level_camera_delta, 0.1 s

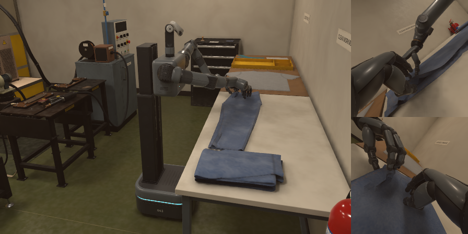R 538 744 2256, 19 92 33, 45 -38 81, 15, tips 17 31 124, 25 63 125, 6 63 124, -14 63 121. L 457 727 2327, 45 70 -55, -45 71 54, 37, tips 16 -20 124, 26 -73 125, 6 -74 124, -15 -73 121. Base. Camera 1590, -1 37 93, 100 2 0

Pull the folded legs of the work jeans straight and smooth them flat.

R500503500500500500505t499495500i500500500m500500500r500500500 L511501489500500500499t500500500i500500500m500500500r500500499 B500500500
